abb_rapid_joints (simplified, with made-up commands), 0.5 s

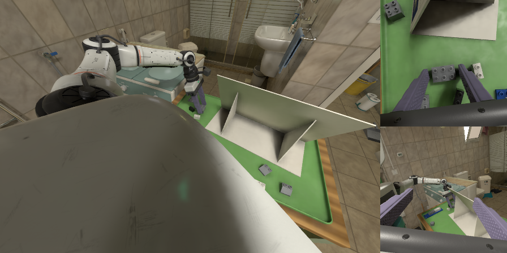R joints 55 51 -11 88 -40 88 -25, 436 -206 448, -3 100 -7, 94 1 -34, 128. L joints 67 84 -81 86 -75 64 -57, 443 490 28, 21 -27 -94, -79 -61 -1, 64. Torso joints 395. Base. Head 59 50. Camera 110 66 500, 33 55 -77, 86 -52 0
T_ROB_R: MoveAbsJ [55.0,50.5,-10.9,88.5,-40.3,88.4,-24.6], v10, fine, tool0;
T_ROB_R: g_MoveTo 128.0;
T_ROB_L: MoveAbsJ [67.2,84.4,-80.9,86.3,-74.6,64.2,-56.6], v10, fine, tool0;
T_ROB_L: g_MoveTo 63.5;
Set_torso [395.1];
Set_base [0.0,0.0,0.0];
Set_head [58.9,50.1];

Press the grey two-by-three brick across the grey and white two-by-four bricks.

T_ROB_L: MoveAbsJ [67.1,84.4,-81.0,86.3,-74.6,64.0,-56.5], v10, fine, tool0;
T_ROB_L: g_MoveTo 23.5;
